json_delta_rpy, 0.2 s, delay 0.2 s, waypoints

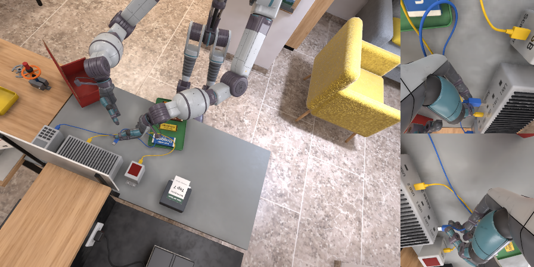R 648 -392 945, 78 54 -31, -32 -9 -94, 17, tips 22 32 153, 23 84 155, 9 55 92. L 706 -373 882, 44 -89 -15, 22 -5 97, 0, tips 20 -44 153, 25 -70 155, 9 -56 78. Base. Camera 1130 -123 1992, -42 12 -90, -11 98 18

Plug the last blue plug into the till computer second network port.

{"right": {"position": {"x": 1.0, "y": 0.8, "z": -0.9}, "rotation": {"roll": -0.1, "pitch": 0.2, "yaw": 0.0}, "thumb": {"thumb_x": -0.1, "thumb_y": 0.1, "thumb_z": 0.0}, "index": {"index_x": -0.1, "index_y": -0.2, "index_z": 0.0}, "middle": {"middle_x": -0.1, "middle_y": 0.2, "middle_z": 0.1}}, "left": {"position": {"x": 21.7, "y": -13.6, "z": -22.0}, "rotation": {"roll": 0.3, "pitch": 0.1, "yaw": 0.2}, "thumb": {"thumb_x": 3.3, "thumb_y": -17.6, "thumb_z": -5.8}, "index": {"index_x": 2.4, "index_y": 17.9, "index_z": -6.9}, "middle": {"middle_x": 0.0, "middle_y": 0.0, "middle_z": -0.1}}, "base": {"forward": -0.1, "left": -0.5, "turn_left": 0.0}}
